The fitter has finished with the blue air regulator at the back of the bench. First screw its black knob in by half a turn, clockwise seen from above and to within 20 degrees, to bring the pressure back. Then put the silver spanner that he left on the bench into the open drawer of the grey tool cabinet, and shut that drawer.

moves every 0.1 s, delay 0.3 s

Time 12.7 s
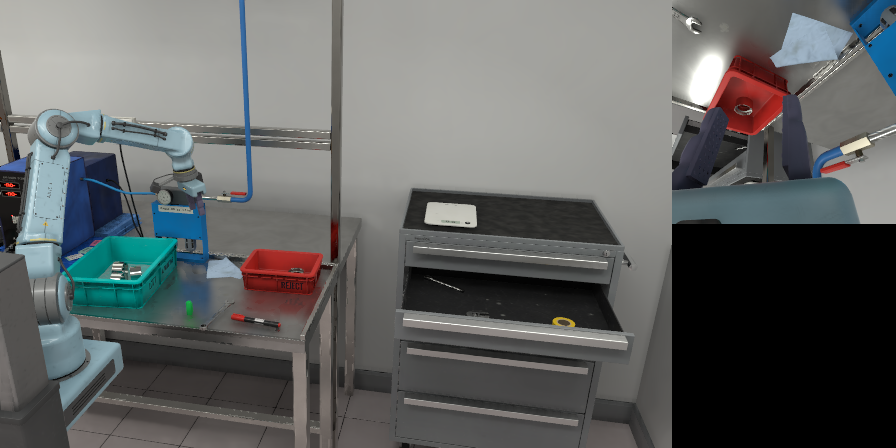C521 R399652661510599509436499577049e330582609

R516525456496484502497
R516526458496484502500
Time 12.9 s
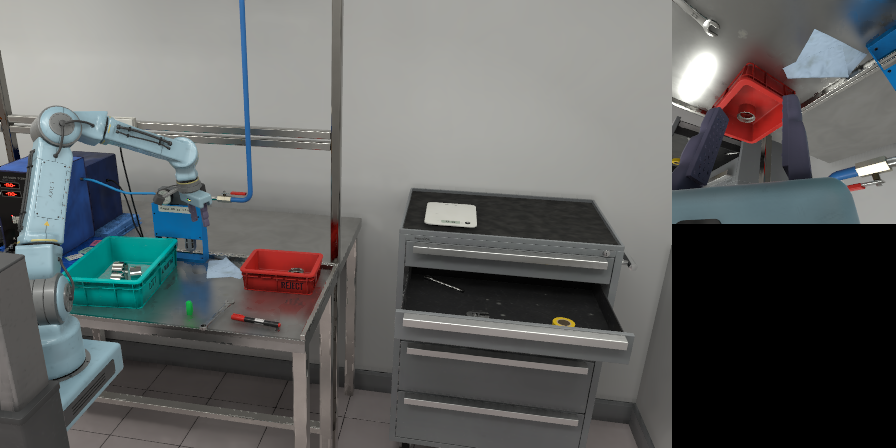C521 R402657651508599508428500569049e334579605

R516527458496484502500
R514530461497485502500
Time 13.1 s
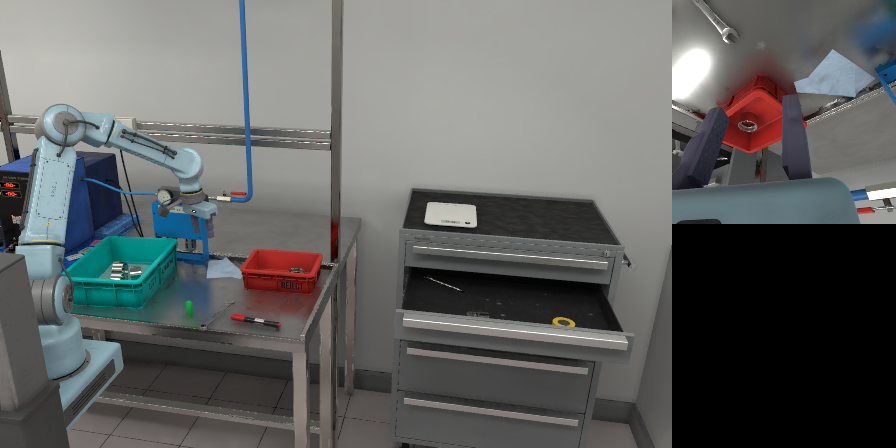C521 R405663641505600506420501560046e338577602

R512536466497487501500
R511540472497491501500
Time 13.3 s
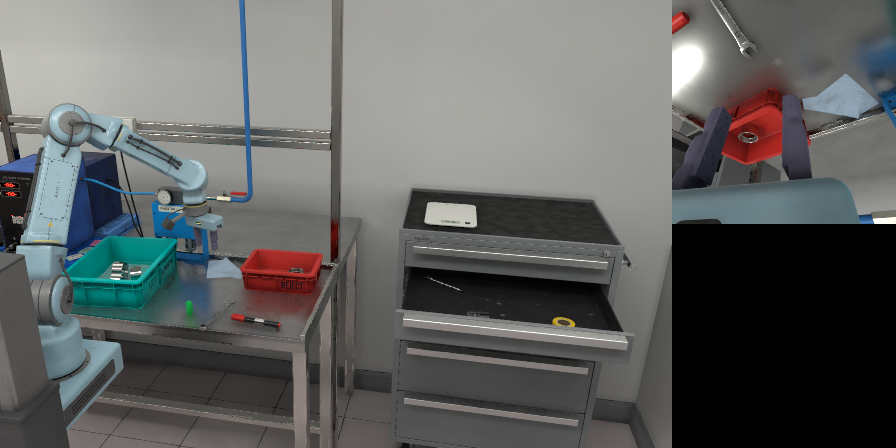C521 R409669632503600504413500549046e342576600

R508543480e523515517
R505540489e520516518
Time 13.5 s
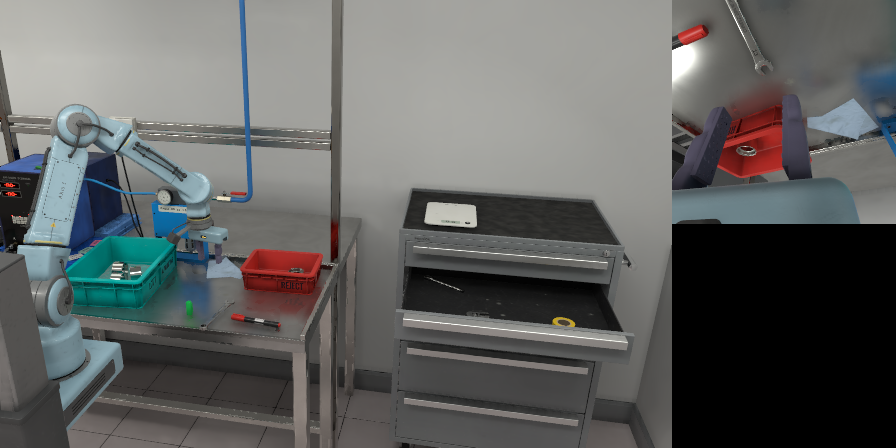C521 R411676623501600502408500539046e348576599

R501531495e515513514
R500519498e509508508
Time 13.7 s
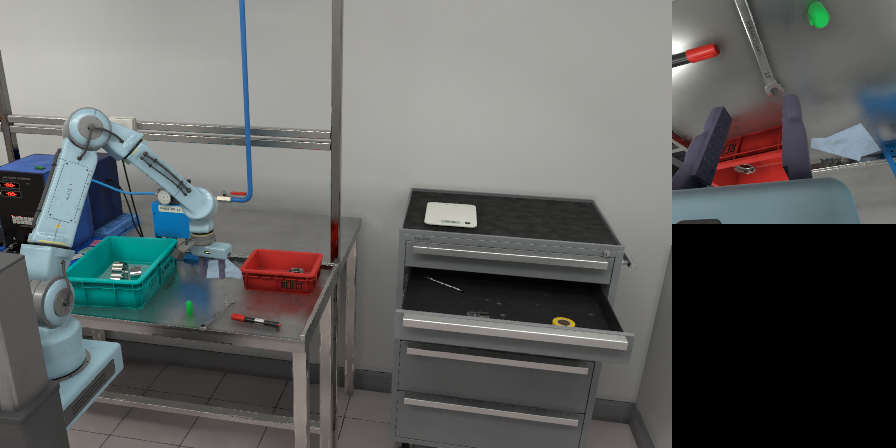C521 R414685618500600500406500534046e354578601

R500509500e504504503
Re501501501
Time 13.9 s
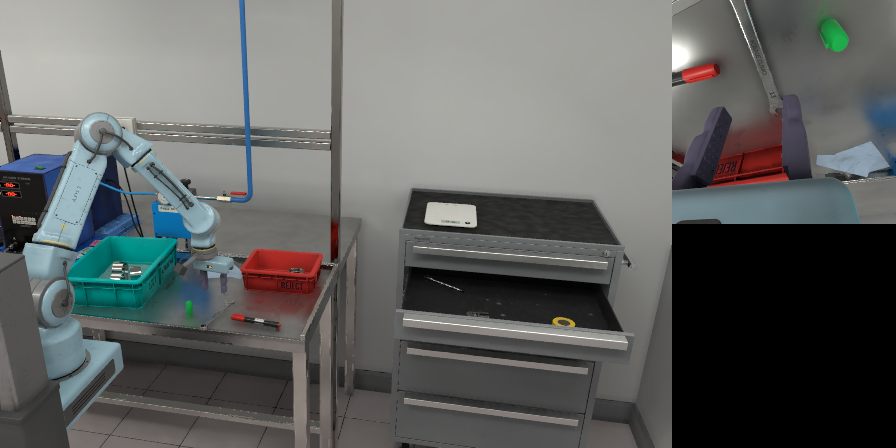C521 R414694616500600500406500534046e358582605

hold
R500499500
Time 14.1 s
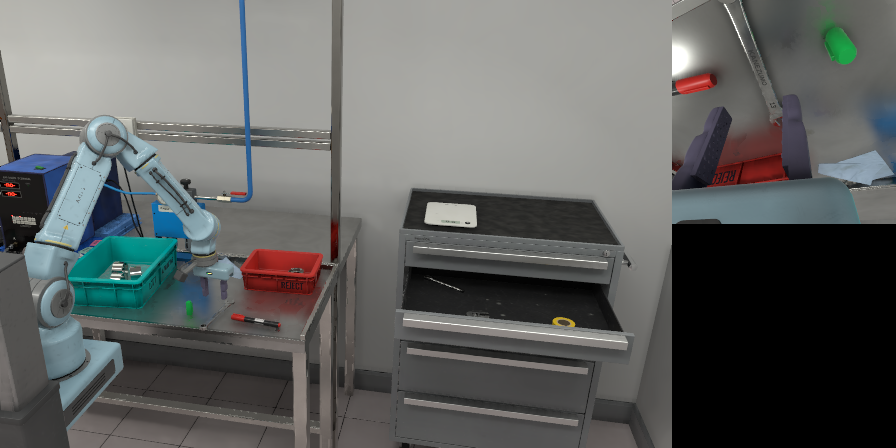C521 R414697615500600500406500534046e361584607

R501503500500499500492
R504513498
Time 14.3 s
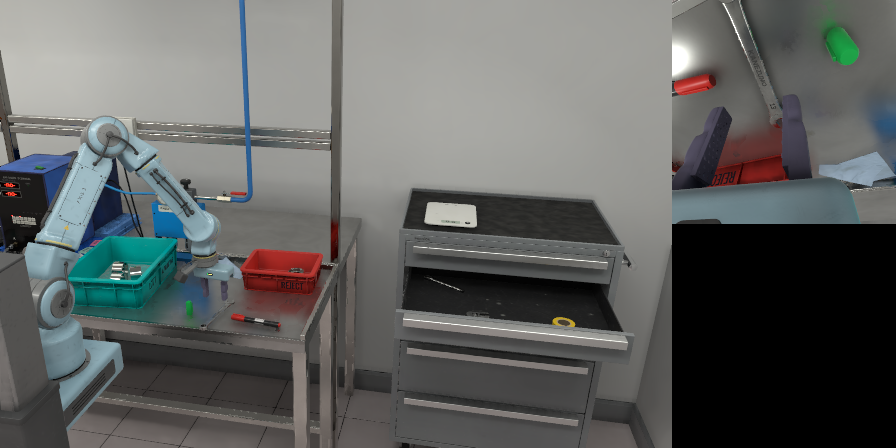C521 R414697615500600500406500534046e361585607

R507521497500499500486
R508523498500498500500
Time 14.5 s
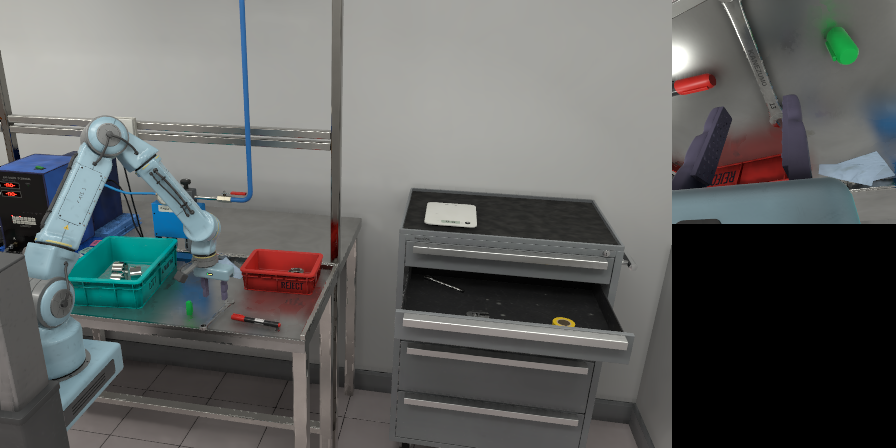C521 R414697615500600500406500534046e361585607

R506519499500498500496
R504515499
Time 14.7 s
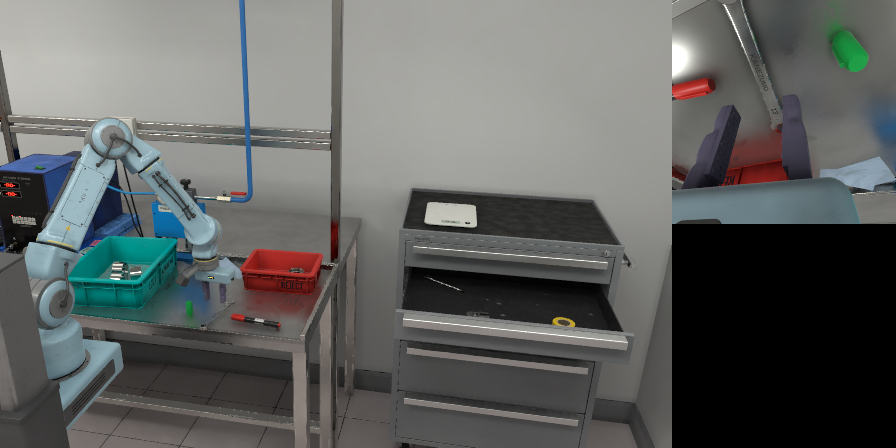C521 R415701615500600500406500533036e363586608

R503511499500500500496
R502509499
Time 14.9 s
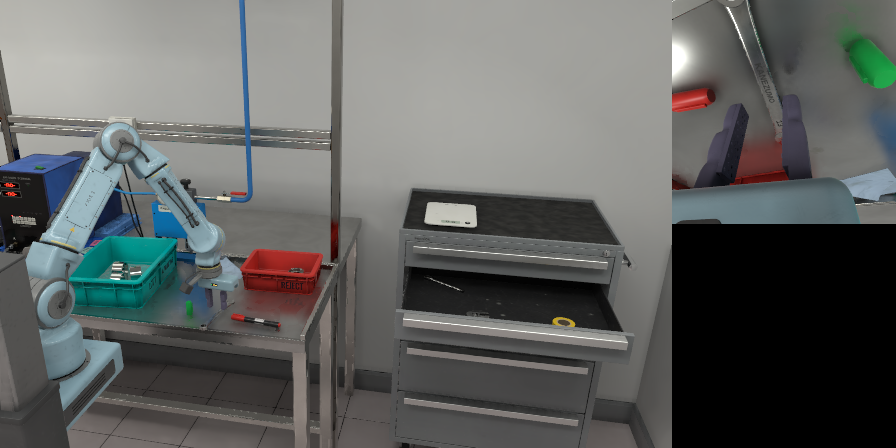C521 R417706614500600500405500531029e368589609

R501507499500500499476
R500504500
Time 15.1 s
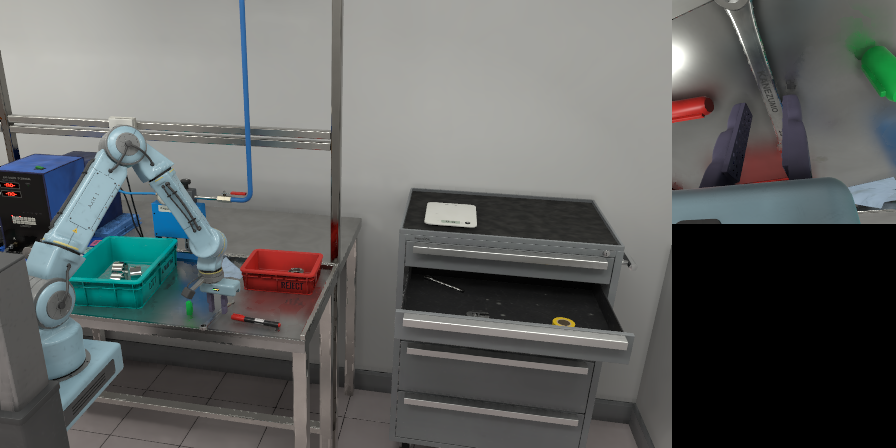C521 R418709614500600500405500531026e370591610

hold
hold
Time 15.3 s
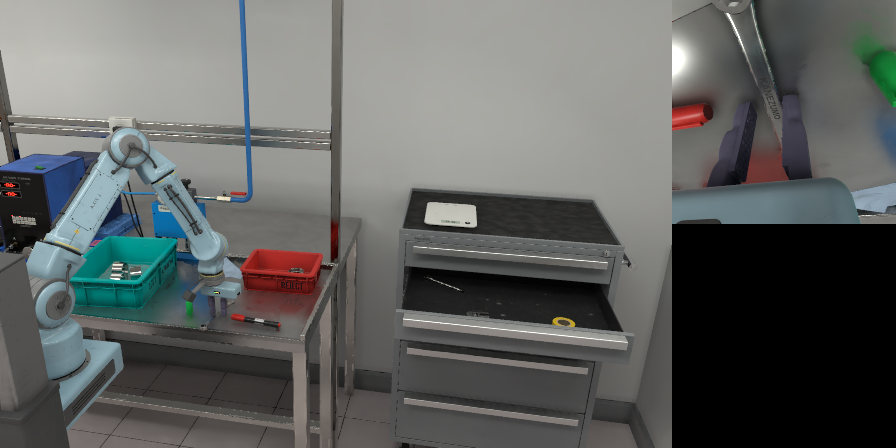C521 R418711614500600500405500531022e372592611

hold
hold
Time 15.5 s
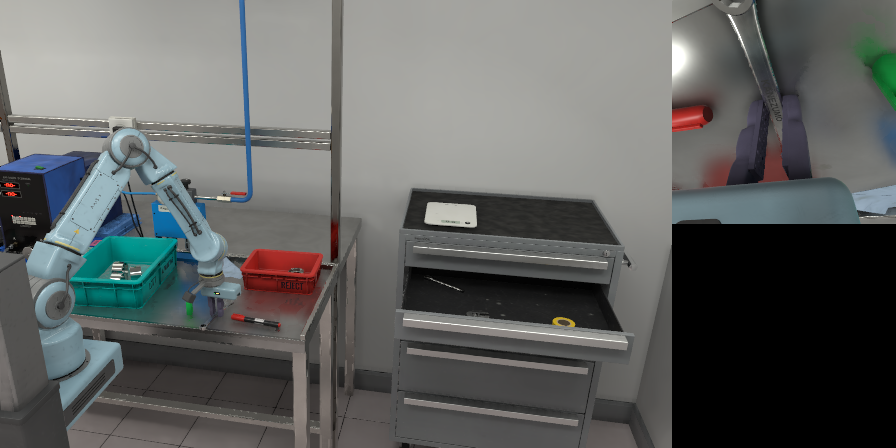C521 R418711614500600500405500531013e372592611

R499498500
R499488500
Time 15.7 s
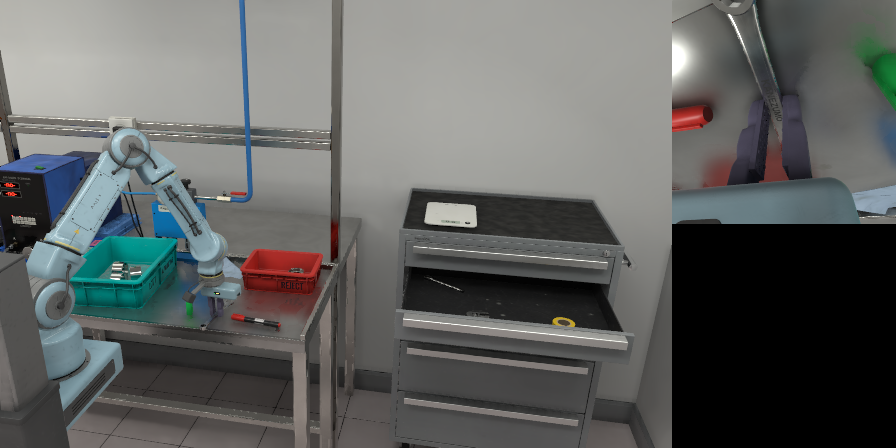C521 R418711614500600500405501531012e372592611

R500476500501502500500e485489495
R500467500501506500500
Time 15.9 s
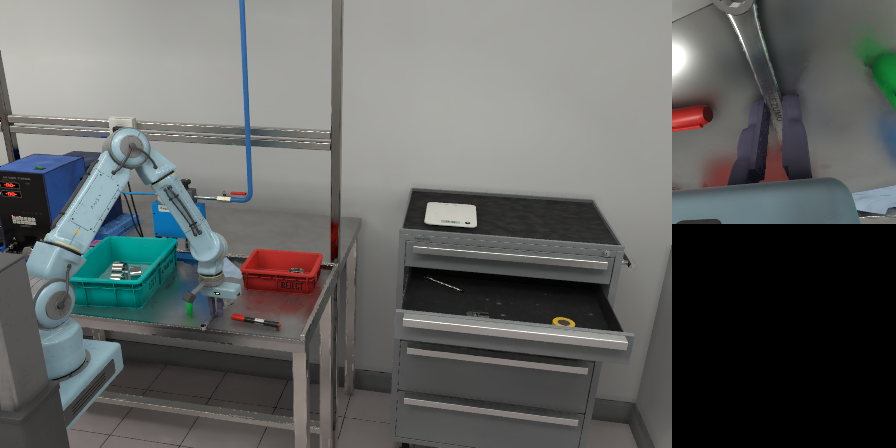C521 R418711614500600500405500531012e372592611

R501464503500511501500
R504465507500519501500
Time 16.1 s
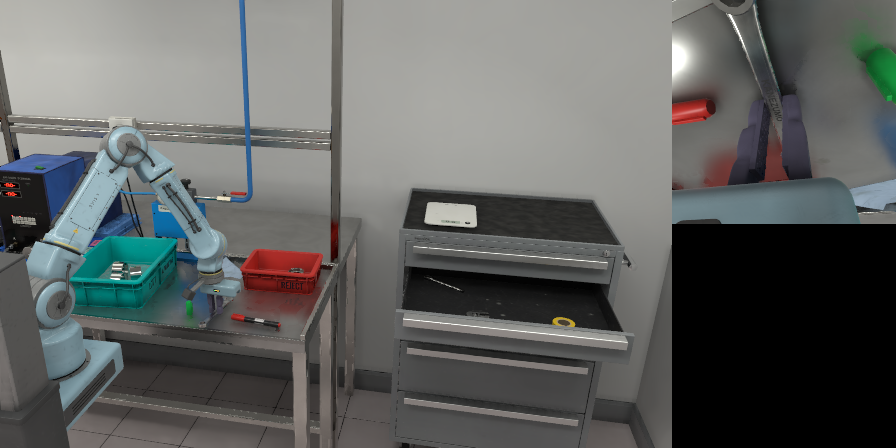C521 R418708614500600500405500532012e371591610

R509471514500525500500
R513480521500528500500
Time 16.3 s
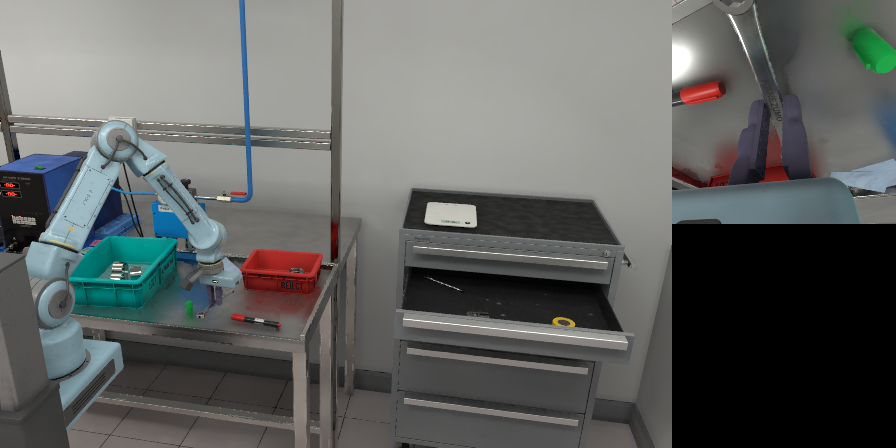C521 R418700614500600501407500537012e366588609

R516488526500528500500
R518493529500528500500
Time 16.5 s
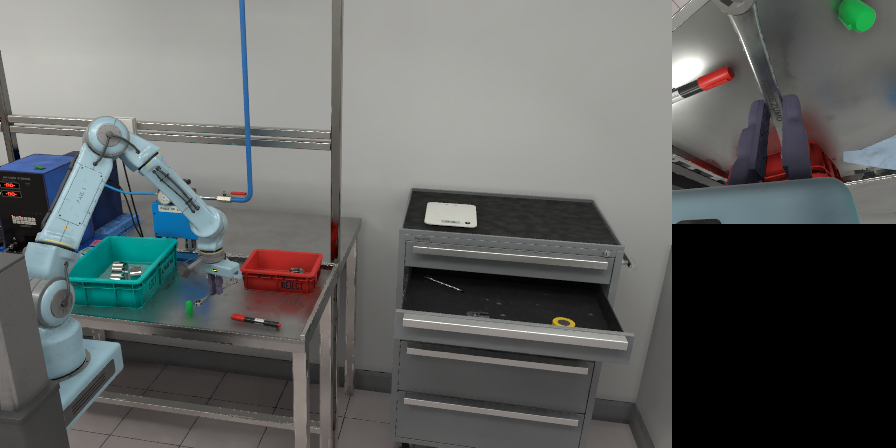C521 R420693616500600501415500552012e362585608

R517495528500526500500
R515496525500523500500e501521521
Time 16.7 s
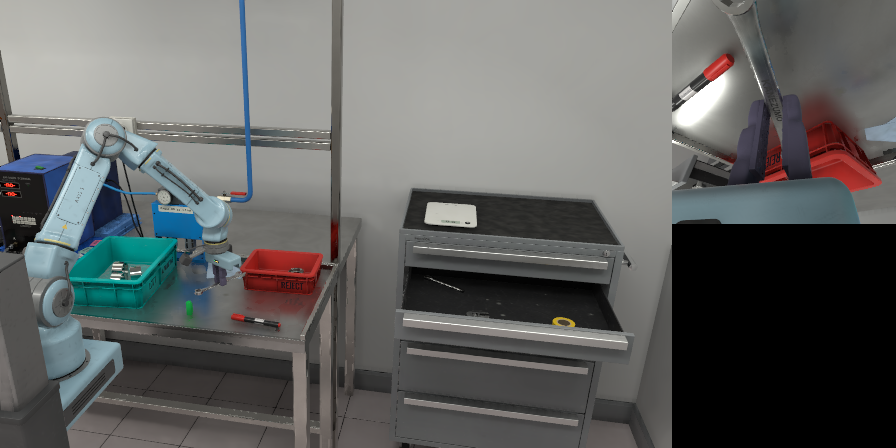C521 R423689621500600500428500569012e359587611

R511497518501517500500e500517516
R505499509501508500500e500508507
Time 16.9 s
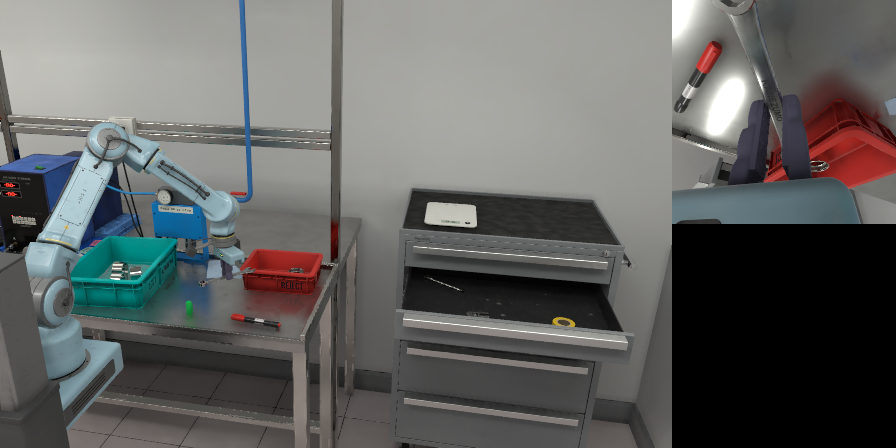C521 R427687627500600500444500583012e359591616

hold
hold
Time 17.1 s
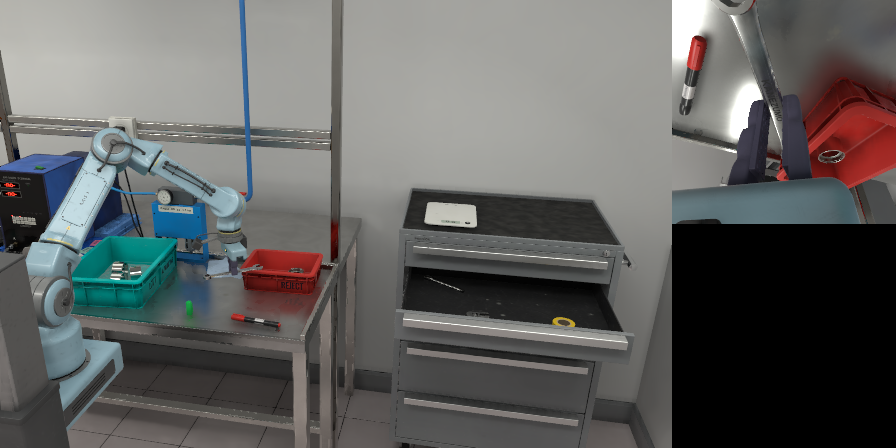C521 R430687632500600500458500591012e359596621

hold
B500499500
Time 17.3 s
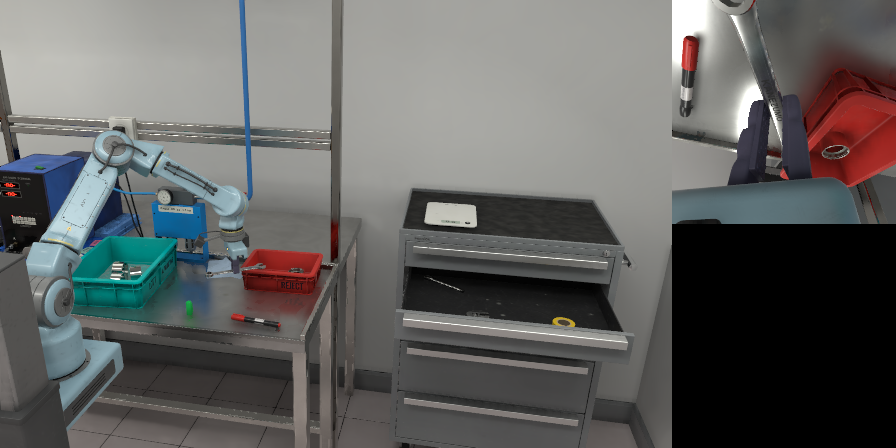C521 R431687634500600500462500593012e359598623

B500495500
B500488500
B499481500
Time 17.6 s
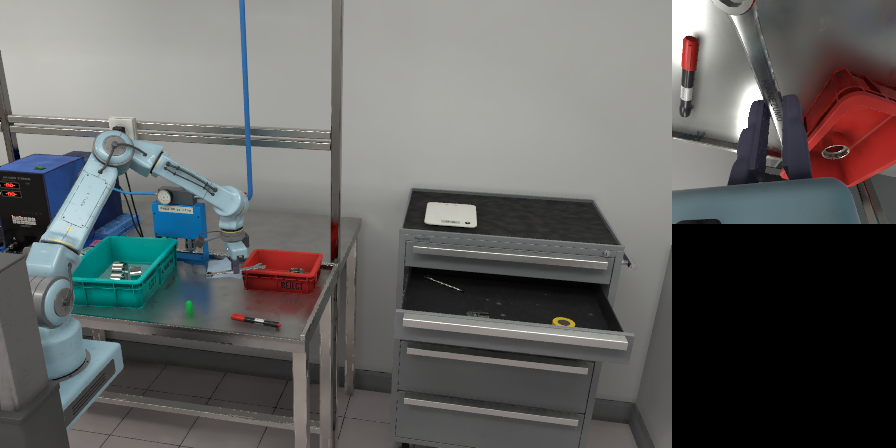C521 R431687634500600500462500592012e359598623

B499474500
B500468500
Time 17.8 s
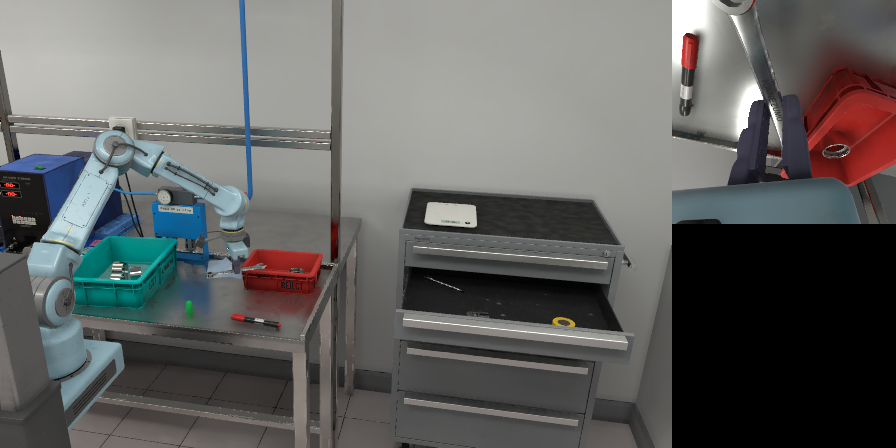C521 R432687633500600500462500592012e360598623

B499462500
B499456500
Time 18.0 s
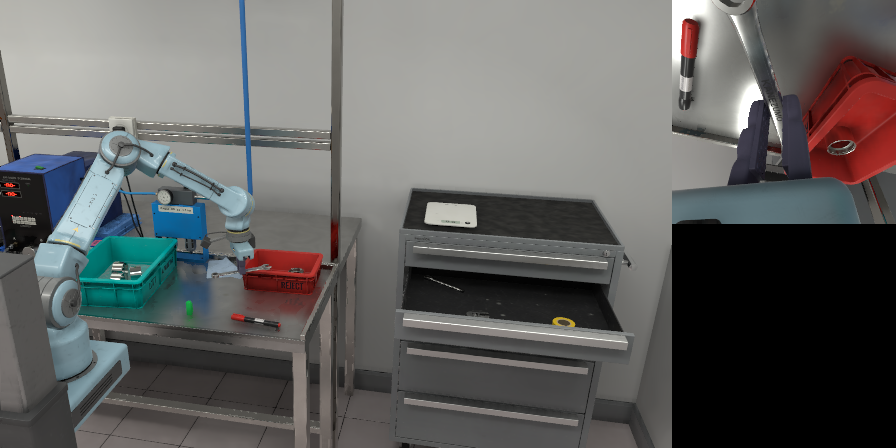C521 R437687632500600500462500592012e364598622

B499451501
B498447501
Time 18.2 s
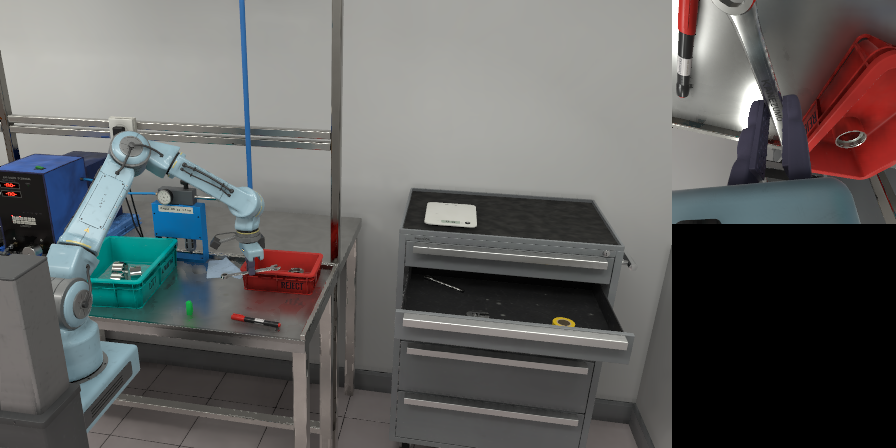C521 R444687631500600500462500592012e370598620

B499442500
B499438500
